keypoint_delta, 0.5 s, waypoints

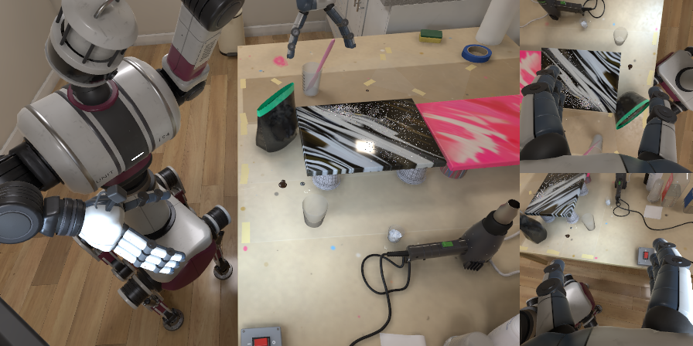R -207 533 331, 75 62 24, 26 5 -96, 126, tips 0 -75 145, 23 74 147, 0 74 147, -23 74 147. L 125 448 791, 12 88 -45, -99 10 -6, 126, tips 0 76 145, 23 -74 147, 0 -74 147, -23 -74 147. Camera 861, -5 76 65, 100 6 0

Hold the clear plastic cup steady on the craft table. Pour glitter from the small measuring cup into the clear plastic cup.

R496543483510505475503485509t500512500i500488500m500488500r500488500 L525539498506482479474492468t500487500i500513500m500513500r500513500
